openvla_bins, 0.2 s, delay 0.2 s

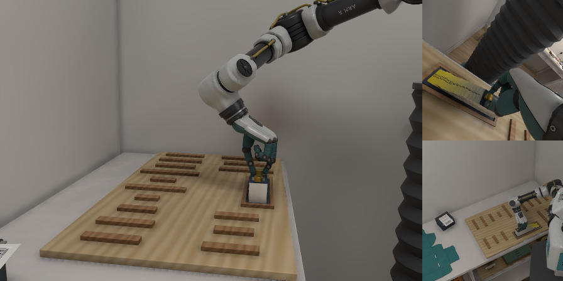R 118 70 952, -1 98 19, 99 3 -14, 5, tips 14 32 125, 17 60 126, 6 44 71, -10 40 63, -21 40 57. Base. Camera 341, 2 -98 -20

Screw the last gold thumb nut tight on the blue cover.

128 128 128 128 128 128 31 125 128 128 132 128 128 128 128 128 128 128 128 128 128 128 128 128 128
